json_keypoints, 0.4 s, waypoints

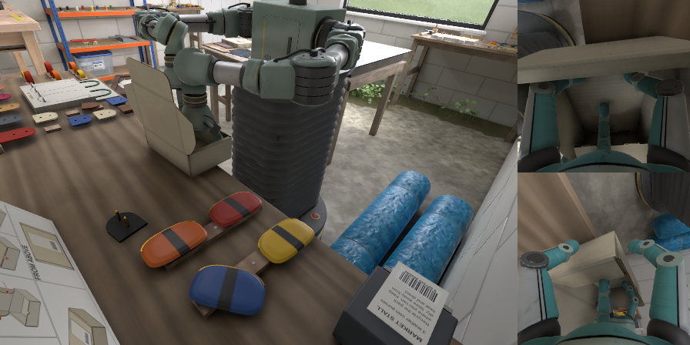R 471 -57 862, 12 17 -98, -60 80 7, 83, tips 0 -48 147, 42 24 147, -45 25 147. L 509 91 817, 1 -1 -100, 89 45 0, 65, tips 0 42 146, 33 -19 145, -36 -20 146. Base. Camera 865 664 1242, -59 -55 -59, -71 70 6
{"right": {"points": [457.2, -78.4, 979.4, 502.1, -98.3, 858.5, 440.8, -16.5, 865.7], "thumb": [0.0, -48.3, 146.7], "index": [41.6, 24.1, 146.7], "middle": [-44.9, 25.2, 146.8]}, "left": {"points": [508.0, 92.1, 936.8, 546.8, 109.9, 816.9, 471.3, 71.7, 816.7], "thumb": [0.0, 41.8, 146.3], "index": [33.2, -19.2, 145.2], "middle": [-35.6, -19.8, 146.0]}, "base": [0.0, 0.0, 0.000]}

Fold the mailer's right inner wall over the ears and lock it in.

{"right": {"points": [476.5, -69.2, 965.8, 510.7, -105.5, 845.9, 442.2, -34.1, 845.6], "thumb": [0.0, -48.5, 146.7], "index": [41.9, 24.3, 146.7], "middle": [-39.2, 22.3, 146.8]}, "left": {"points": [504.5, 94.6, 922.6, 545.7, 113.3, 802.3, 463.2, 72.4, 802.9], "thumb": [0.0, 42.5, 146.3], "index": [40.2, -23.2, 147.7], "middle": [-37.2, -22.4, 146.9]}, "base": [-0.1, 0.0, 0.000]}
